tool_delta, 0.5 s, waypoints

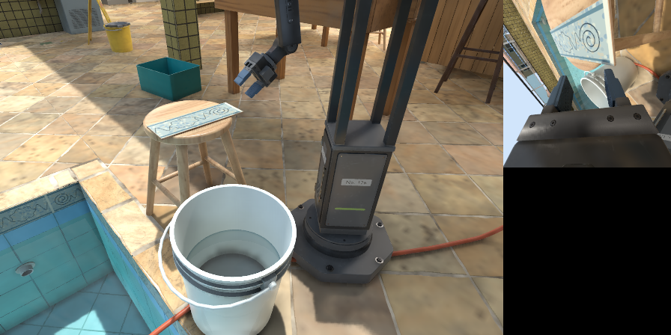R -22 351 980, -68 63 -36, 54 77 33, 53. Camera 885, 0 56 83, 100 0 0

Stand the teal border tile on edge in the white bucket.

R514523520493484490500
